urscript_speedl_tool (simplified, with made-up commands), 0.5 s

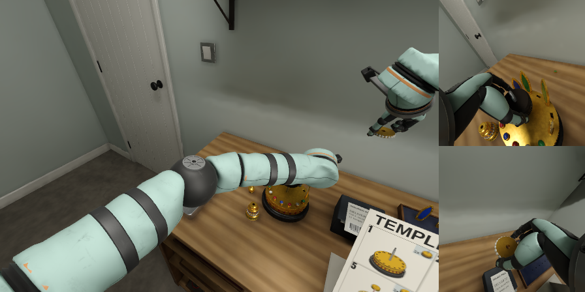R 399 256 395, -4 93 37, 100 0 9, 30, tips 13 9 105, 13 67 106, 5 36 56. L 223 459 440, 30 93 22, 59 0 -81, 35, tips 13 -6 105, 13 -70 105, 5 -37 57. Base. Head 15 31. Camera 597, -2 59 81, 100 3 0

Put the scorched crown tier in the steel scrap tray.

right: speedl(in_tool([0.000, 0.000, 0.000, 0.00, 0.00, 0.00]), a=5)
right: rq_move(206)
right: set_thumb([-0.001, 0.002, -0.001])
right: set_index([0.001, -0.002, -0.002])
right: set_middle([0.000, 0.002, -0.002])
left: speedl(in_tool([0.050, -0.007, -0.131, -0.02, 0.00, 0.05]), a=5)
left: rq_move(193)
left: set_thumb([0.000, 0.000, 0.000])
left: set_index([0.000, 0.000, 0.000])
left: set_middle([0.000, 0.000, -0.006])
set_base([0.000, 0.000, 0.000])
set_head([0.00, 0.00])
